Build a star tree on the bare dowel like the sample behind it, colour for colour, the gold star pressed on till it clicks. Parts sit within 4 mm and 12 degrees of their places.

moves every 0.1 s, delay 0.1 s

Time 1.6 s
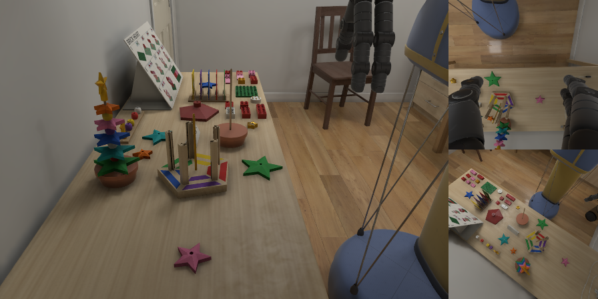C529 R558540395501600501492501400152t500408677i515590678m485590678e545427500

R501499500
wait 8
Rt500501500i500499500m500499500
R500501502t500509500i500491500m500491500e501497501
R499504503t500512500i500488500m500488500e503493502
R498507506t500511500i500489500m500489500e504490504
R497510508t500508499i500490499m500490499e500496506
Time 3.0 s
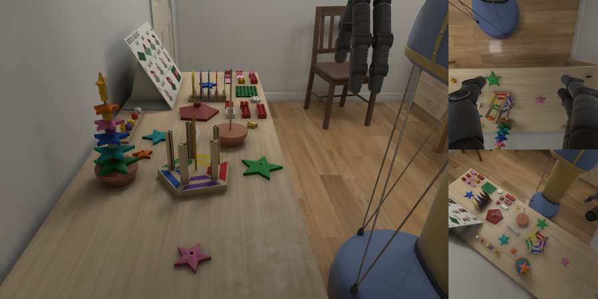C529 R558541396501600501492501400139t500418677i515580679m485580679e546423500

R495512510t500507499i500489499m500489499e495505509
R493516513500499501500t500506500i500489500m500489500e492510512
R492519515499498502500t500506500i500488500m500488500e492510512
R492521516499497503500t500507500i500488500m500488500
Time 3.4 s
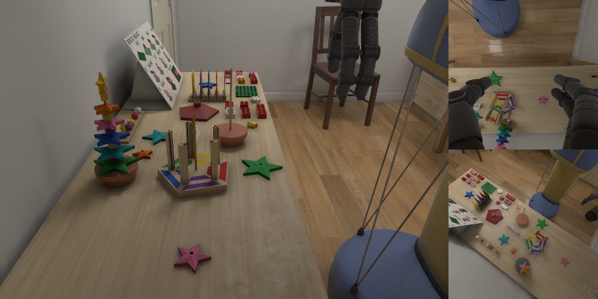C529 R555548401500600500493500400118t500427677i515567678m485567678e544426504

R493522517499496505500t500508500i500488500m500488500
R493522517499495506500t500508500i500488500m500488500
R492522516499494506500t500509500i500488499m500488499
R492522517498494506500t500509500i500488494m500488494e491516516
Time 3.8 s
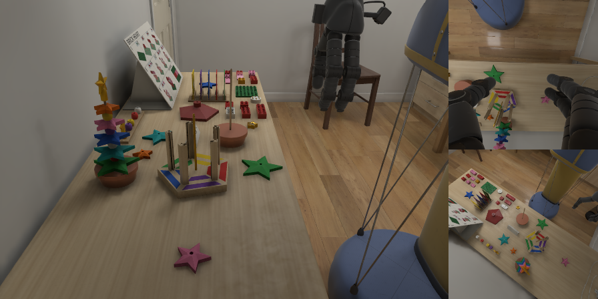C529 R551558408493600498500498400094t500436677i515553678m485553678e541430509

R492522517498494506500t500510500i500488488m500488488e489518520
R491521518498494506500t500510500i500494493m500494493
R492521517498494506500t500510499i500496493m500496493
R493522517498494506500t500512492i500497495m500497495
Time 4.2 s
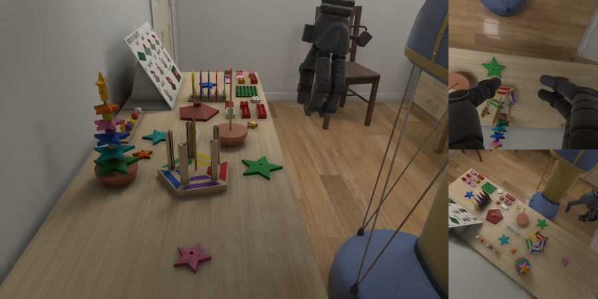C529 R546569416485599494510496401069t500448677i515539669m485539669e537436517

R492522518498494506500t500512486
R492522517497494506500t500509494i500498498m500498498
R492521517497495506500t500507501i500494497m500494497e494512520
R492521518497495505500t500499502i500501500m500501500e495513520
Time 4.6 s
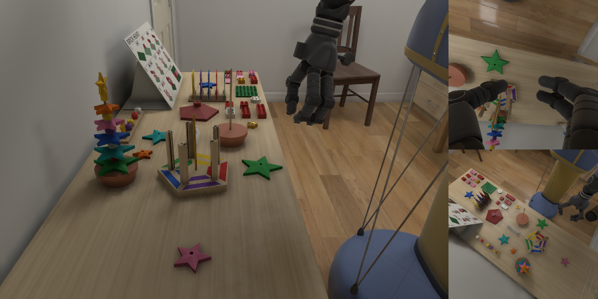C529 R542579424477597488520493402052t500461667i515536664m485536664e535442524

R492521518497494505500t500501495i500501500m500501500
R491521518497494506500t500504496i500498500m500498500
R491522518497494506500t500498497i500502500m500502500
R491522517497494505500t500498497
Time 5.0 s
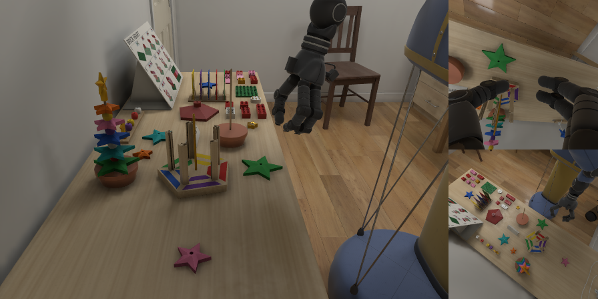C529 R538589432470594482529490405047t500465665i515534663m485534663e532449535

R491522517497494505500e496520529
R492522517496494505500
R492521517496494505500
R492521517497495505500
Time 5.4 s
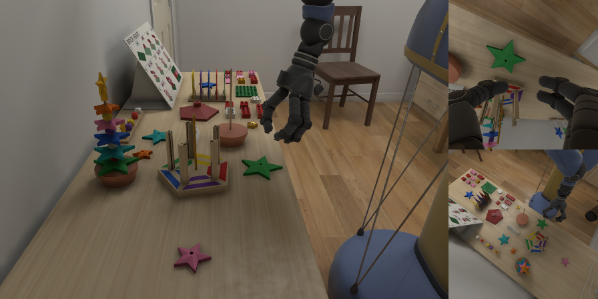C529 R533599440466590474539488409052t500462662i515537663m485537663e530459548

R492519515498496503500
R493517512498498502500e501518526
R495514509
R497511506499499501500
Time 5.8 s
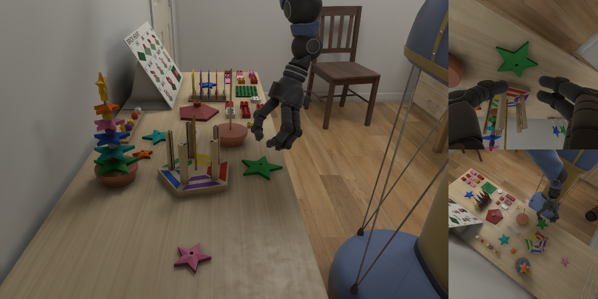C529 R530608446464588469544487411053t500462662i515537663m485537663e530467558

R498509503
R500508501
R501506500
R501504499
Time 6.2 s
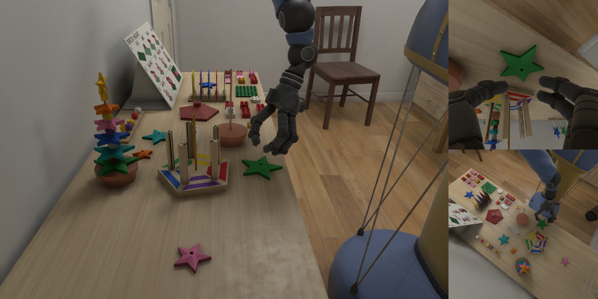C529 R529612447463587468545486412053t500462662i515537663m485537663e530471560

R501502499
hold
hold
hold
hold
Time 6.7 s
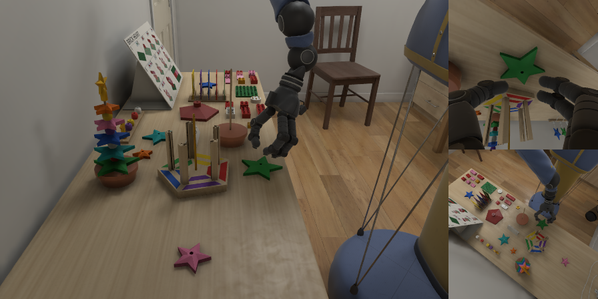C529 R529613448463587468545486412053t500462662i515537663m485537663e530472560

R501498498
R502498498
hold
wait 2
R500508499501500500500
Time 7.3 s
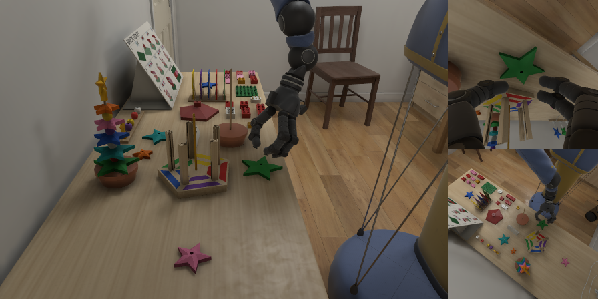C529 R529613447463587468545486412053t500462662i515537663m485537663e530472560

R499517500501499500500e499513500
R500520500e499516501
R500519500
R501514499e500521506
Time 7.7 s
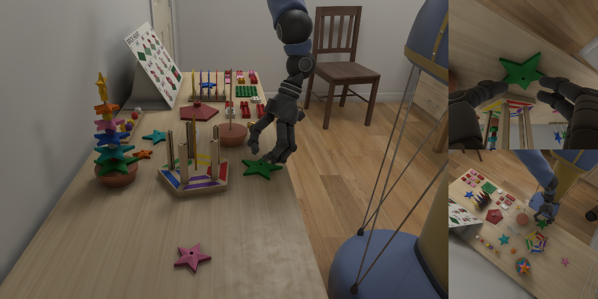C529 R528620447464588468545487412053t500462662i515537663m485537663e530478559

R501509499e500520509
Re500511507
hold
hold
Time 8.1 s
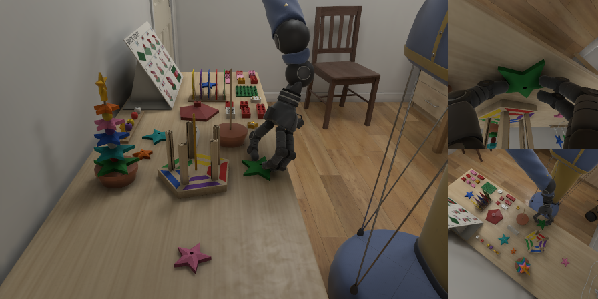C529 R529624447464588468545487412053t500462662i515537663m485537663e530483561

R501500499
Rt500504497i500496497m500496497
R501501499t500512497i500488497m500488497
hold
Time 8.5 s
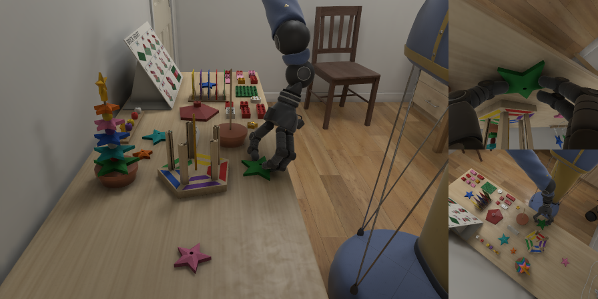C529 R529624447464588468545487412046t500465660i515534661m485533661e530484561

Rt500498501i500501500m500502500
R501502499t500499500i500499499m500505500
Rt500500499i500498499m500505500
Rt500501500i500498500
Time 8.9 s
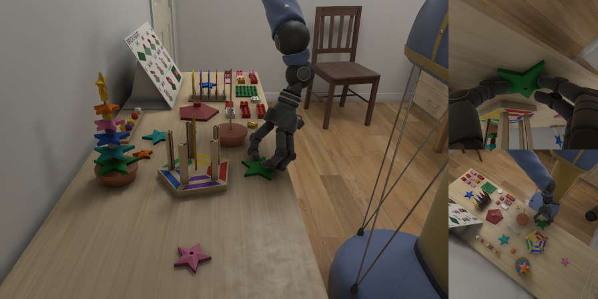C529 R529624447464588468545486412046t500465660i515534661m485532661e530484561

Rt500503498i500497499m500498499
hold
R501499499t500503497
R501491499
R501482499
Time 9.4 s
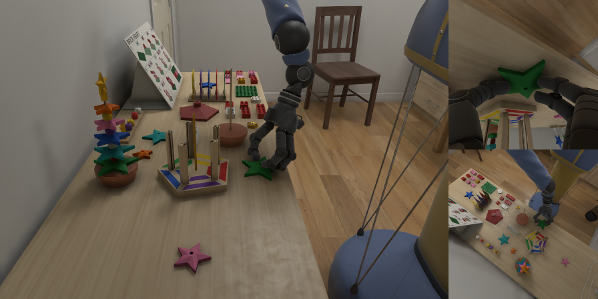C529 R529623447464588468545486412045t500466659i515535660m485531660e530483561

R500470501501498500500t500504499i500493499m500498499e502476506
R499460503500496500500e505465513
R497453506500493500500e508461520
R496452508500491500500i500494498e512460528
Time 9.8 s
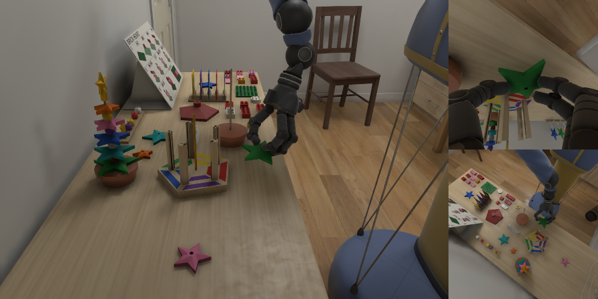C529 R528610449465587466549487414043t500466659i515534661m485529659e531473564

R495451510500491500500m500499500
R494451511500491500500
R493451512500491500500e519465533
R492452514500491500500e521465533
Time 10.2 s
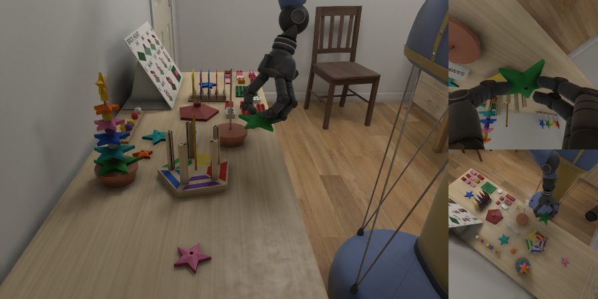C529 R525585454470587461562487423042t500466659i515534661m485529659e539451580

R490454517501491500500e523470535
R488456520501490499500e525474538
R486461526500491499500e527480541
R483466531500492500500e528485542
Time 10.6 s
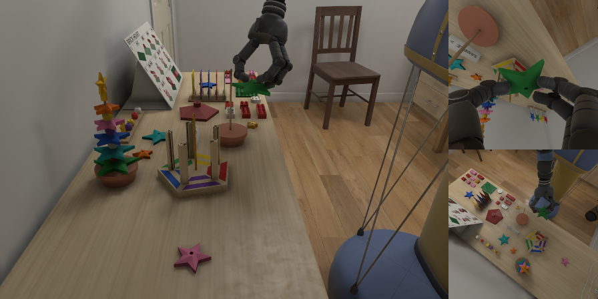C529 R520567464476588458572487432042t500467659i515533661m485528659e550439596

R481473536500495500500e528491541
R481478539500497500500t500504499i500494498m500499500e527495539
R483483538e525498535
R485487534e521500528
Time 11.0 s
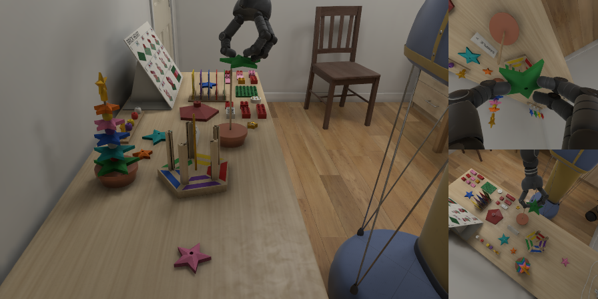C529 R511557481479587456576487437041t500467659i515533661m485528659e562435612

R489492525e515501520
R493496516
R497502507
R499506501
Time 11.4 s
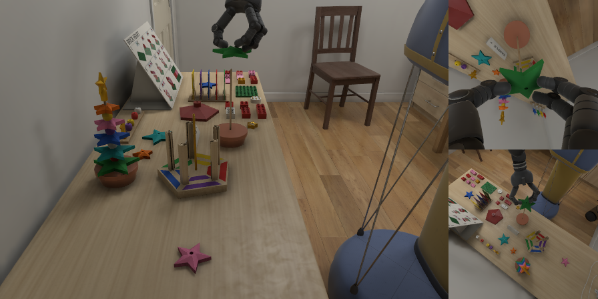C529 R508555490479587456576487437040t500467659i515533661m485528659e567435618

hold
R501500499
hold
hold
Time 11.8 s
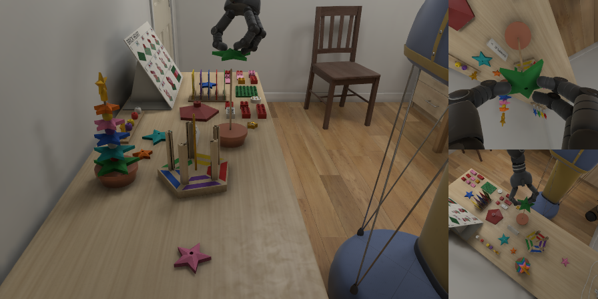C529 R507557490479587456576487436040t500467659i515533661m485528659e566436619

R500502499500500498500
R499507499499500497500
R499513499499500498500
R500516499
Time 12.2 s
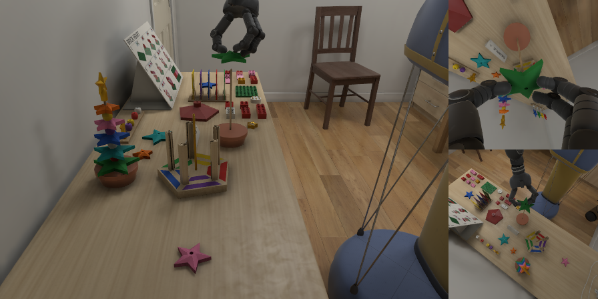C529 R507560490481588456576484437040t500467659i515533661m485528659e565439619

R501516499e495510499
R501514499
R501514499
R501517499
